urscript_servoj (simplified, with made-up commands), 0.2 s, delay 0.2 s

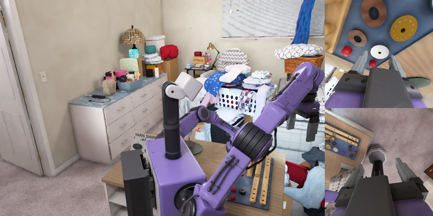R joints 153 9 44 55 27 -139 83, 497 -132 1339, 0 0 -100, 0 -100 0, 94. L joints 112 36 11 62 -33 -57 -80, 576 529 837, 3 24 -97, -99 11 0, 64. Torso joints 752. Base. Camera -139 -860 1770, 17 92 -34, 98 -20 -6
right: servoj([2.6658, 0.1594, 0.7649, 0.9519, 0.4763, -2.4333, 1.4481])
right: rq_move(0)
left: servoj([1.9513, 0.6343, 0.1940, 1.0794, -0.5829, -0.9880, -1.3978])
left: rq_move(82)
set_torso([0.752])
set_base([0.000, 0.000, 0.0000])

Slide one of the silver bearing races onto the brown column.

left: servoj([1.9193, 0.6294, 0.2006, 1.0629, -0.5833, -0.9697, -1.4039])
set_base([0.000, 0.000, -0.0002])
